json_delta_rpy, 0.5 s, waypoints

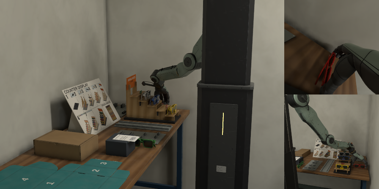R 509 492 40, 0 0 -100, 100 -7 0, 115, tips 20 -19 143, 28 136 144, 5 128 147, -16 127 145. Base. Camera -1875 -138 656, 93 30 -21, 30 -95 -1

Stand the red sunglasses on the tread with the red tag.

{"arm": {"position": {"x": 2.6, "y": -19.6, "z": 70.2}, "thumb": {"thumb_x": -0.2, "thumb_y": 5.3, "thumb_z": 1.2}, "index": {"index_x": -1.0, "index_y": -12.3, "index_z": 4.7}, "middle": {"middle_x": -0.1, "middle_y": 0.0, "middle_z": 0.0}, "ring": {"ring_x": -0.1, "ring_y": -0.1, "ring_z": 0.0}}, "base": {"forward": 0.1, "left": 0.0, "turn_left": 0.0}}
